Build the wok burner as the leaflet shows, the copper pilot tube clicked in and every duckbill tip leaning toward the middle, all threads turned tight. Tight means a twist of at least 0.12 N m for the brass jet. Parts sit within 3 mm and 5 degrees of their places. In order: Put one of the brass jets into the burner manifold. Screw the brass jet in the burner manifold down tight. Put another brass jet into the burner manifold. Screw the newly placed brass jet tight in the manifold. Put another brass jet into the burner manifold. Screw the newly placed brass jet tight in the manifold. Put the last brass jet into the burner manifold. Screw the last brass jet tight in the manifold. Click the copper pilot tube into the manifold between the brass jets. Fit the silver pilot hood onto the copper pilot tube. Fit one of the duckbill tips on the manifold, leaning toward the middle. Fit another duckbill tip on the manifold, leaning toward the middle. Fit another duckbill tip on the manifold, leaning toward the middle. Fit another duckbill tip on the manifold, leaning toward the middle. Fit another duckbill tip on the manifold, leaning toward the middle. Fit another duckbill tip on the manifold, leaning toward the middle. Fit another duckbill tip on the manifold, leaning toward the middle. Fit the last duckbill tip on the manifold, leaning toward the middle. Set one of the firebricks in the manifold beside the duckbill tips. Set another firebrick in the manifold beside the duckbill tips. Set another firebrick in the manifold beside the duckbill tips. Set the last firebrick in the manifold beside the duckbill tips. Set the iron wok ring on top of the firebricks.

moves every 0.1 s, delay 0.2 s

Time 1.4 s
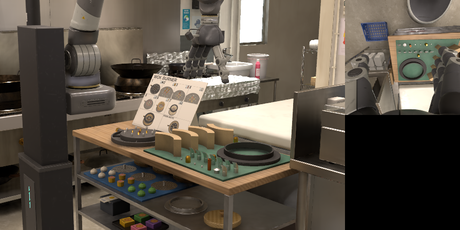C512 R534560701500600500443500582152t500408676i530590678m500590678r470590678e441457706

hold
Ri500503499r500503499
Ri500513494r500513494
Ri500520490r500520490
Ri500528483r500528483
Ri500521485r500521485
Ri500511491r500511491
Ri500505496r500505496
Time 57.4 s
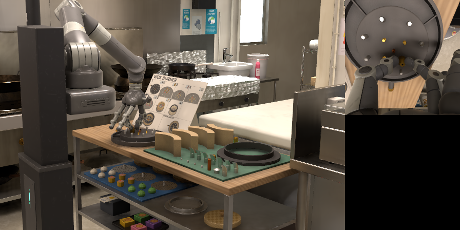C512 R456640841495600496428494430014t500479675i530616664m500515676r470610668e391510809

hold
R499499501502492499500
R499498500503481498500m500499499
R499498499503470497500
R500497499503462498500
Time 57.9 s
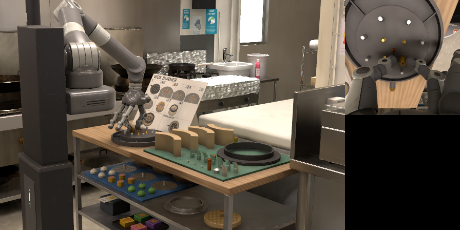C512 R456640841496600496430495428020t500475675i530616664m500518676r470610668e390509809

R500498500502459499500i500504497m500503501r500507495
R501499500501460500500i500506495m500505502r500511492
R500500500501467500500i500506495m500505502r500511491
R500500500501477500500i500505495r500508494
R500502499500488500500m500502501
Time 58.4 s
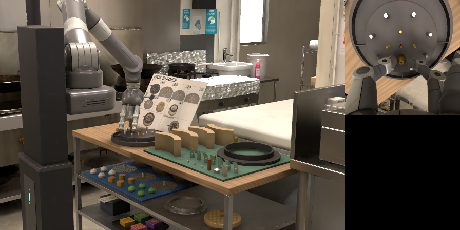C512 R456640841500600500492500400021t500475675i530619662m500519676r470616664e397500805

R500505500t500503501i500503497m500497501r500503497
R500507500t500504501i500504496r500501499
R500506500t500499500m500495500
R500504499500500500500m500494500
Rm500495500
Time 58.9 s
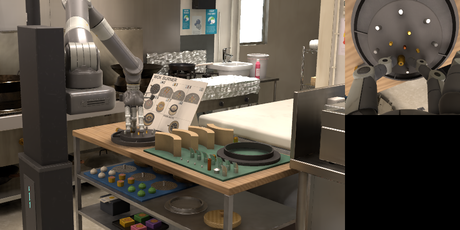C512 R456641841500600500514500401021t500476676i530620661m500520678r470624657e400499806

Rm500495500
Rt500505499m500494498
Rt500512496i500501499m500483492r500494505
Rt500515495i500496503m500480490r500493506
R500500500500501500500t500514495i500494505m500480490r500493506
R500499500500507500500t500515495i500494504m500479490r500492506
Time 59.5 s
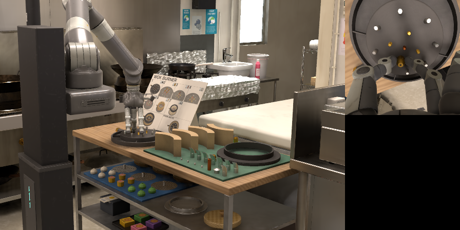C512 R456642841500600500514500401016t500475676i530619662m500514678r470624658e400500806

R500499500500514500500i500496503m500478490r500492506
R500499500500517500500t500516494i500497502m500477489r500492506
R500499500500518500500i500495503r500492505
R499499500500518500500t500514495i500497502m500478490r500492505
R499499500500517500500t500514495i500497502m500477489r500492504
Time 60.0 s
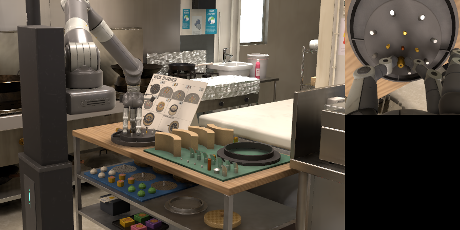C512 R456643841500600500497500400013t500477675i530610669m500514678r470612667e398501807

R498499501500517500500t500516494i500497502m500473487r500493504
R498499501500517500500t500518492i500498501m500470484r500494503
R498499502501517500500t500520491m500467481r500494503
R498499502501516501500t500520491m500466480
R497499503500510501500i500498501r500496501
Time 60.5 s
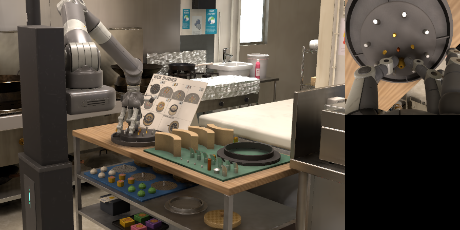C512 R457643841500600499464500407010t500479675i530605672m500513677r470600674e394505807

Ri500497501
R496499504501500500500
Ri500497501e495501499
Ri500495502
hold
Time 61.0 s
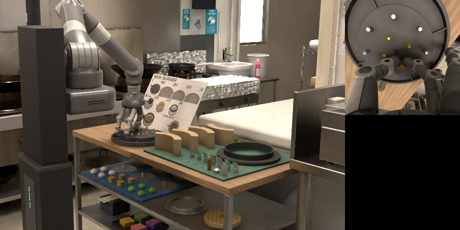C512 R457643840500600499450500413008t500481674i530602673m500512677r470594676e392506808

Rt500514495m500474487
R496498504t500505498i500501500m500491496
Rt500499500i500503499m500501500
R497498504t500498500m500502500
R497498503t500497500m500502500
Rt500496500m500501499
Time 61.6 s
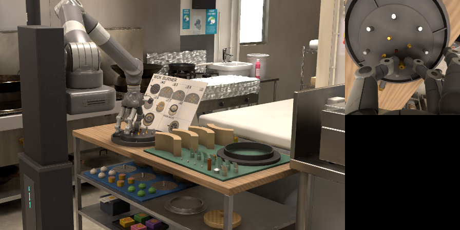C512 R457643840500600500450500413011t500480674i530599675m500514678r470594676e391507808

Rt500493500i500512493m500506499r500514493
Rt500492501i500516490m500508499r500520489
Rt500496501i500516489
Rt500500501i500513490m500503501r500514490
Ri500510492m500500501r500511492
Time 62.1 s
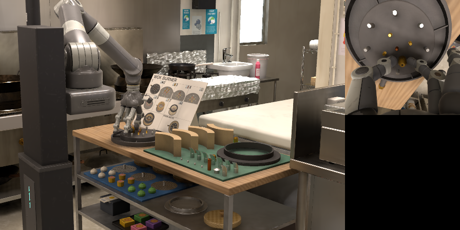C512 R456642841500600500451500413026t500473675i530609669m500522677r470606670e391507807

Rr500509493
Rr500506495
hold
R500497500i500501499
R500492499
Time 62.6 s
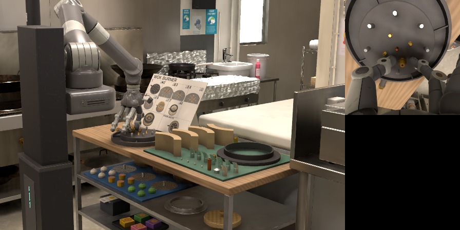C512 R456642841500600500451500413029t500473675i530624658m500525678r470623658e391507807

R502482497500497500500
R507472493500491500500
R517470482499477500500
R528475472499463500500
R534483467499457500500
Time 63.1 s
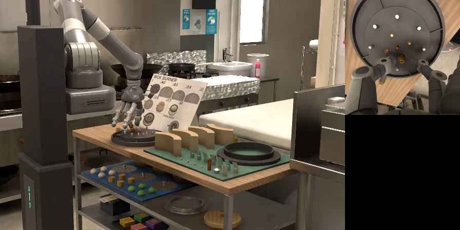C512 R457635840500600501456500410029t500473676i530625657m500525678r470624657e392500804

R534491466499456500500
R533495467499456500500
R533497467499455500500
R533497466499455500500
R533497466499456500500
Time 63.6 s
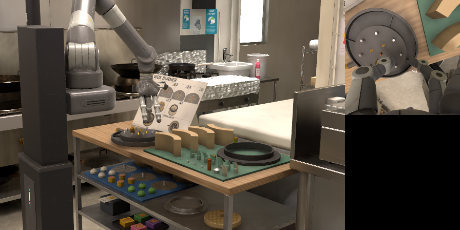C512 R474626823501600499533499406028t500473676i530625657m500525678r470624657e414484796

R533497466500456500500
R533498466500456499500
R533498466500456499500
R533497466499456499500
R533497466500456499500
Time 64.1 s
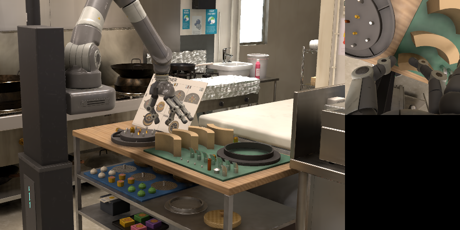C512 R493625804502600500593498464028t500473676i530625657m500525678r470624657e438475784

R533498466500456500500
R533498466500457500500
R532497468500457500500
R531497468501458499500
R531498467501458499500e525501469
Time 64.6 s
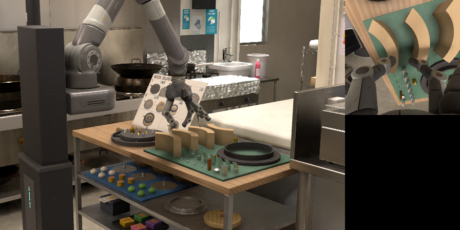C512 R511624786502600502589497546028t500473676i530625657m500525678r470624657e458472767

R533498467500457500500
R533498467500456500500
R533501466501456500500
R533504466501456500500
R532515468501458500500
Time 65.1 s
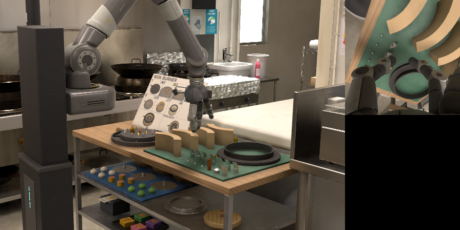C512 R529623768501600504525496597028t500473676i530625657m500525678r470624657e473473750

R529528472501462500500
R519533481501475500500
R509529491500489499500
R502517498
R499506501500500499500
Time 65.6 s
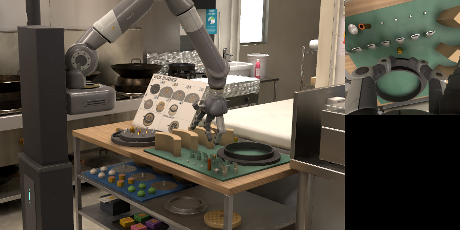C512 R544633753496600505456494589028t500473676i530625657m500525678r470624657e490485734

hold
hold
R498507500
R496515500
R497519500
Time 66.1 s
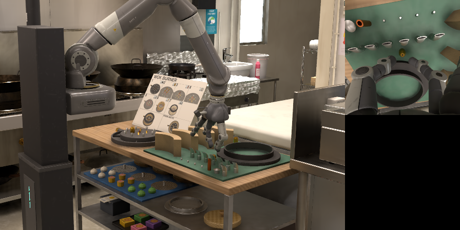C512 R545638752497600505453495588028t500473676i530625657m500525678r470624657e492488733

R499519500
R500516500
R500512500t500503500m500496500
R500506500t500504500m500495500
R500502500t500504500m500495500
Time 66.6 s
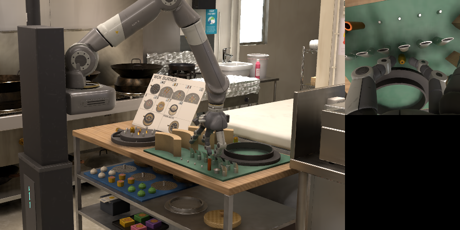C512 R544647752497600505454495588028t500473676i530625657m500525678r470624657e497493734

R500501500t500504500m500495500
Rt500504500m500495500
Rt500504501m500498500
Rt500502499m500495498r500500501
R500499500t500506497i500494505m500487495r500496504
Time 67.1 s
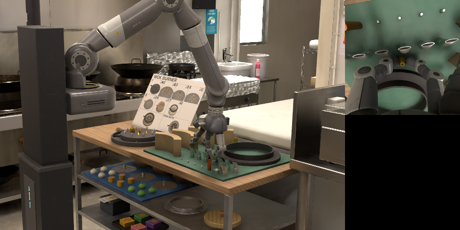C512 R544649752497600505453495588018t500478676i530625657m500519679r470624657e497495734

R500495500t500511495i500493506m500480491r500493506
R499488500t500513495i500493506m500479491r500493506
R499478500t500514495i500492506m500479491r500492506
R498469502500499500500i500492506m500479491r500492506
R493459509500495500500i500492506m500478491r500492506e476472503
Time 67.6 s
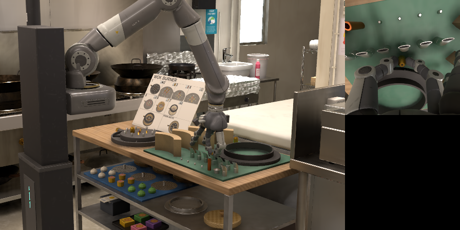C512 R543645752497600505453495588014t500479675i530618663m500517677r470618663e496493734

R487453518500490500500i500492505r500492505e470468506
R476460530500483500500i500492505r500492505
R468474540500477501500i500493504m500478490r500493504
R464489545500474501500i500493504r500492504
R463498548500472500500
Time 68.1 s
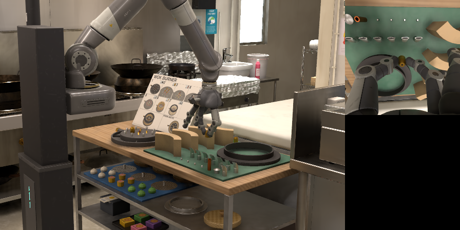C512 R535624762497600504437495577014t500479675i530605671m500517678r470606671e483478735

R462502548500472500500i500496502r500494503
R461502548500472501500r500495502
R462503548500472501500
R462503547500473500500i500498501r500497501
R462503547500473500500
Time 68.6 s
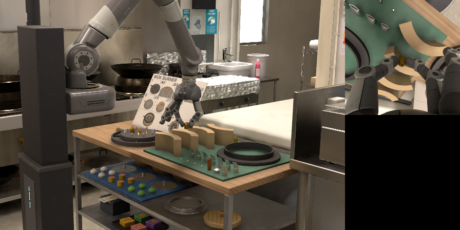C512 R515623788495600502406495534014t500479675i530599675m500517678r470596676e476474745

R462503548500472500500e492505527
R462503548501472501500e492506528
R462503547501473501500e493508527
R463502547500473500500e494510526
R462503547500473500500
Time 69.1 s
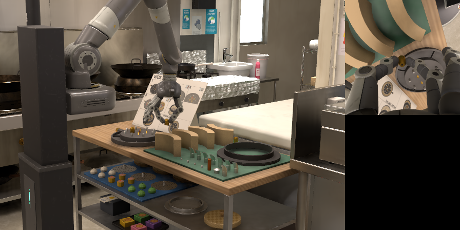C512 R494625814494600499402494482014t500479675i530597676m500517678r470594676e472477759

R462504548501472500500
R462506547501473500500
R464511544501475500500
R468518539501477500500
R480523526501485500500
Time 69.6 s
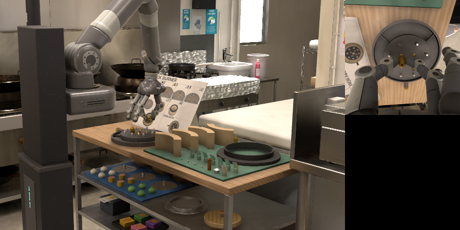C512 R473628840496600496424494435014t500479675i530597676m500517678r470594676e469484775

R491522512501494500500
R498513502501498500500
hold
hold
hold
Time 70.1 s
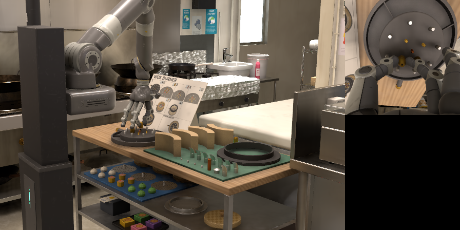C512 R465638849496600496438495422014t500479675i530597676m500517678r470594676e468494787

R500500500
R499501500
R498503500
R499504500
R500504500
R500503500499500499500
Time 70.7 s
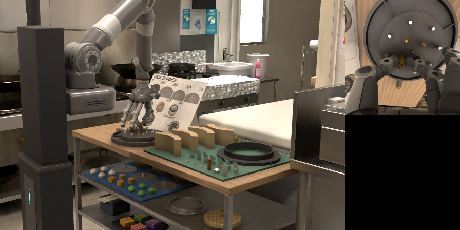C512 R465638849496600496438495422014t500479675i530597676m500517678r470594676e468495787

R500504500
R500504500500500500500
R500504500
hold
hold
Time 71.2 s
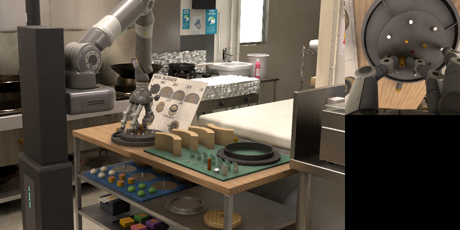C512 R465641849497600496438495422014t500479675i530597676m500517678r470594676e468496788

R500501500
hold
R500501500500502500500i500499500m500480492
R500500500500512500500t500512495m500482492
R500500500500524500500t500511496i500499500m500483493
R501500501500539500500t500510496i500498500m500484494
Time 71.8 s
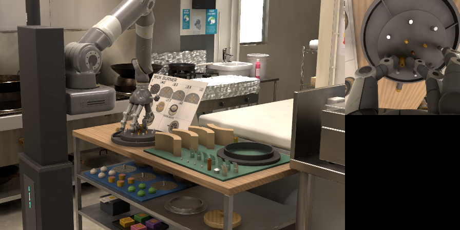C512 R465641849497600496437495423014t500479675i530597676m500517678r470594676e468496788

R501500501500551500500m500484494e485493505
R502500501500556500500t500509497m500484494
R503500501500557499500m500484494
R504500502500557499500t500508497m500484494
R504499502500557499500
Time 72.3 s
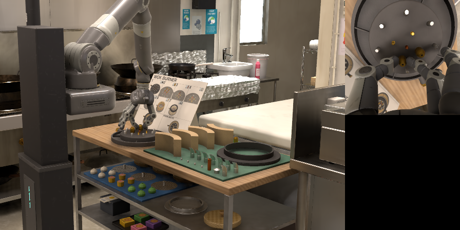C512 R464641849494600499401494489015t500480675i530594676m500518678r470594676e462494790

R505499501500557499500
R506500501501557499500t500507497m500484494
R507499500501557499500e473495509
R507499500500556499500t500506498
R506500499500557499500
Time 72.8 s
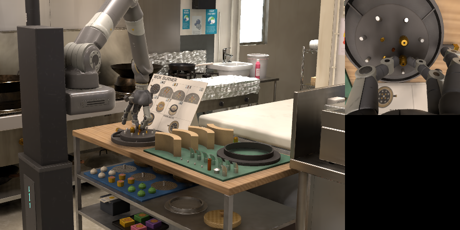C512 R464641849496600504444495582015t500481675i530594676m500519678r470594676e451490794

R504500498500557499500
R501500497500556500500
R498500498500556500500
R497500499500556500500t500507498m500488496
R497499501500556500500
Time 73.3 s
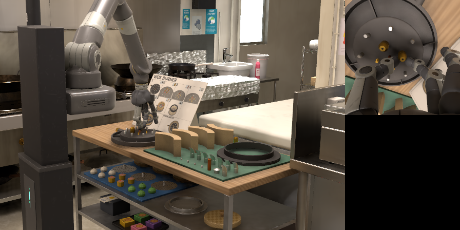C512 R466641849502600505547495588010t500481675i530594676m500515677r470594676e435490799

R496499503500556500500t500508497m500492497e462513512
R497500505500556499500
R499500505500556499500t500508497m500494498
R501499506500556499500
R503499507500556499500
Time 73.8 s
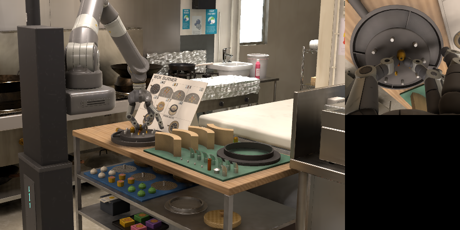C512 R465641847505600500600495500007t500480675i530594676m500511676r470594676e416495805

R504500507501556499500m500491496
R506500506501556499500
R509499505500556499500
R510499504500557499500
R511499502500557498500e484526508
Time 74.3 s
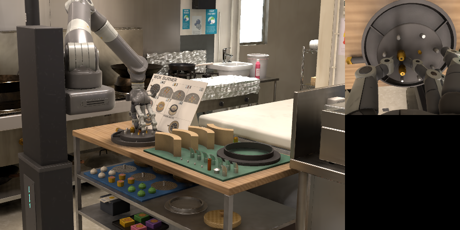C512 R462641848501600495548495412008t500480675i530594676m500511676r470594676e402505809

R512499500499556498500
R513499498499554499500t500506498m500493497
R513499496500545499500t500502499m500497499
R512499494499530499500t500499500m500500499
R509499493499505499500t500498500m500498499
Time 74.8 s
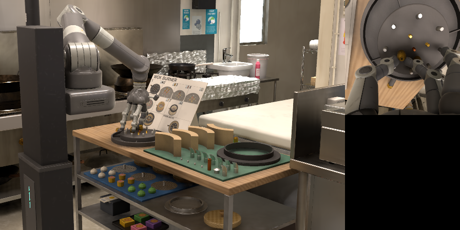C512 R462641851496600496446494416009t500480675i530594676m500513677r470594676e393517813

R504498497501481499500t500497500m500497498
R501497499501461499500t500496500m500498498
R501496499501448499500i500504498m500500498r500504498
R500498500501443500500t500500499m500501499e514479495
R499499500500443500500t500501500i500508496m500503500r500508496
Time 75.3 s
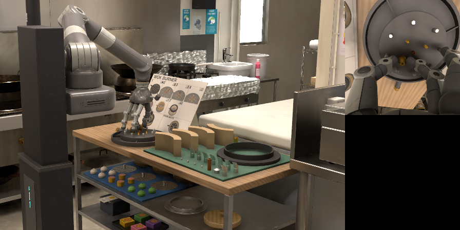C512 R465640849498600496450496413019t500477675i530594676m500518678r470594676e394516812

R499500499500444500500t500500501i500514493m500503501r500514492
R500500499500444500500i500520488m500503501r500516490
R501500499500444500500i500517489r500514491
R501500499500444500500r500509494
R500500499500445500500r500506496
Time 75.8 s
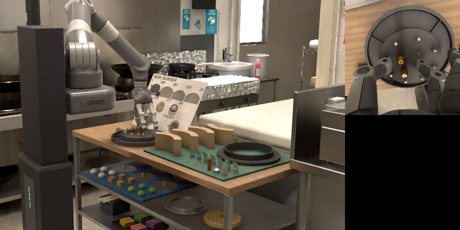C512 R465639849502600497554497416023t500475676i530610668m500521677r470609668e404504809

R500499499500444500500t500501499r500504497
R501499499500444500500
R501500499500445500500
R500500499500445500500t500501499
R500500499500444500500e527491491
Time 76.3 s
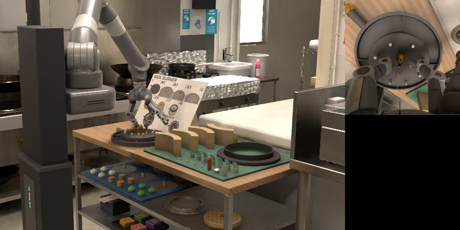C512 R465639849504600501600496508024t500475676i530620661m500522678r470619661e418494804

R500499500500444500500t500500501i500502499r500502499
R500499500499444501500t500499501i500503497r500503498
R501500499499444501500i500503497m500501501r500503498
R501500499500445500500i500502498r500502498
R500500500500445500500m500501500
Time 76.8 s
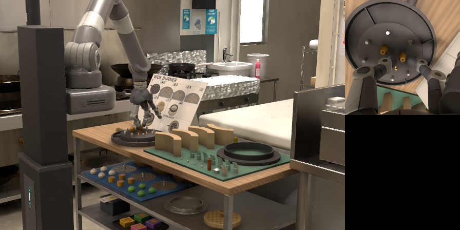C512 R465639849502600503539496592024t500475676i530623659m500522678r470622659e434489799

R500500500500444501500r500501499
R501500500500444501500i500505496r500504497
R502500499500445500500e522503492
R500500499500445500500i500502498m500499500r500502498
R499500500500444500500
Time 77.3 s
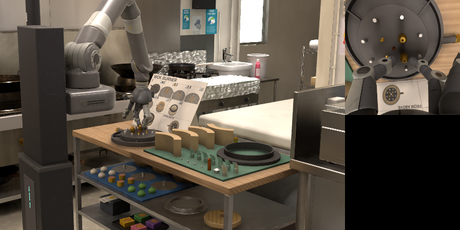C512 R465639849498600503437497578026t500475676i530623659m500524678r470623659e449489794

R501500500500444500500m500498500
R501500500500445501500t500505500m500496500
R500500500500445501500t500502499m500497499e516507496
R500501500500446500500t500505499i500497502m500493498r500497503
R500502501499456501500t500508497i500493506m500488496r500493506
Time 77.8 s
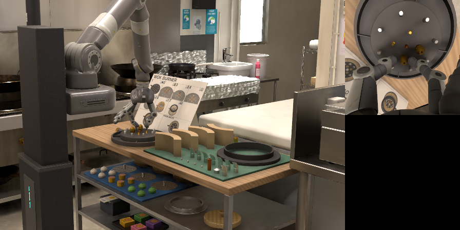C512 R465639849497600500402496482024t500475676i530624657m500523678r470625657e461492789

R500503501498469502500t500510497i500493506m500486495r500493506
R501503500499484501500t500505498i500492506m500493497r500492506
Rt500502500i500492506m500497500r500492506
R500502500500500500500i500493505r500493505
Ri500494504r500495504
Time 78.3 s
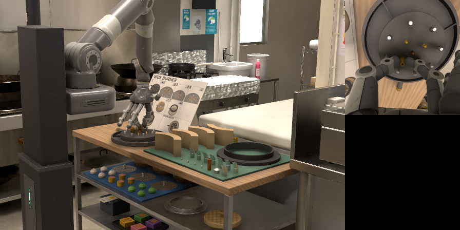C512 R465640849496600495438494422012t500481674i530617664m500516676r470618663e467495788

Ri500497502m500496499r500497502
R500502500500503500500i500499500r500499500
R500502499500513500500r500501499
R500502499500526500500i500501499r500500499
R500502500500540500500
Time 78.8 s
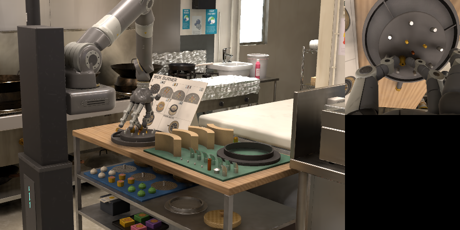C512 R465640849496600496438494422012t500481675i530609669m500517677r470610669e467495788

R500502501500552500500
R500502501500557500500r500501500
R500502502500558500500m500495499
R501502502500558499500
R503502502500558499500e475493509
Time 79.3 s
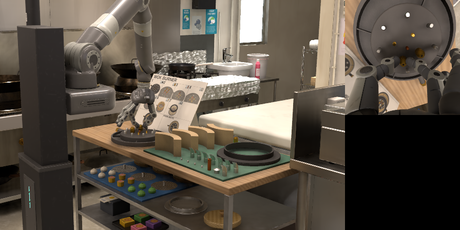C512 R465640848494600499401493488013t500482675i530610668m500518677r470610668e463493789

R503502502500558499500
R504502502500558499500
R504502501500558499500t500500499m500492498
R504502500500558499500
R503502499500558499500t500502500m500490497r500499501
